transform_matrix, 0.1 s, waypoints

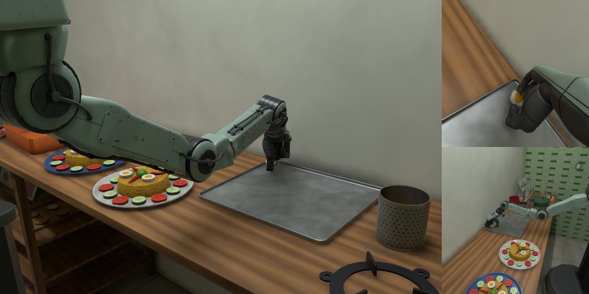R 876 -72 13, 1 0 -100, 98 19 1, 15, tips 22 32 128, 23 80 130, 8 53 82, -13 50 73. Base. Camera -354 -586 547, 82 47 -33, 49 -87 -4
matrix: -0.192 0.981 0.009 0.876 0.981 0.192 -0.002 -0.072 -0.003 0.009 -1.000 0.013; gripper: 0.015; thumb: 0.022 0.032 0.128; index: 0.023 0.080 0.130; middle: 0.008 0.053 0.082; ring: -0.013 0.050 0.073
base: 0.000 0.000 0.000

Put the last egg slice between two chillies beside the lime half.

matrix: -0.487 0.873 0.003 0.814 0.873 0.487 0.005 0.009 0.003 0.005 -1.000 0.036; gripper: 0.014; thumb: 0.023 0.032 0.128; index: 0.023 0.080 0.131; middle: 0.008 0.053 0.086; ring: -0.013 0.048 0.077
